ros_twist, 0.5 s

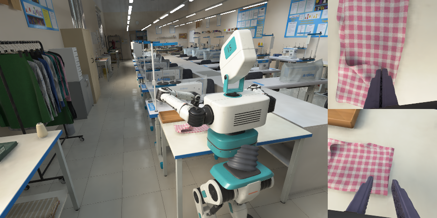R 407 -115 85, 56 -5 -83, -9 -100 0, 43. L 449 63 56, 12 1 -99, -98 -16 -12, 2. Base. Camera -758 658 743, 89 -26 -37, -30 -95 -5

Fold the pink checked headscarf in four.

right_twist: {linear: {x: 0.000, y: 0.000, z: 0.000}, angular: {x: 0.00, y: 0.00, z: 0.00}}
right_gripper: {position: 0.043}
left_twist: {linear: {x: 0.031, y: 0.022, z: 0.028}, angular: {x: -0.02, y: 0.07, z: 0.24}}
left_gripper: {position: 0.001}
cmd_vel: {linear: {x: 0.000, y: 0.000}, angular: {z: 0.000}}
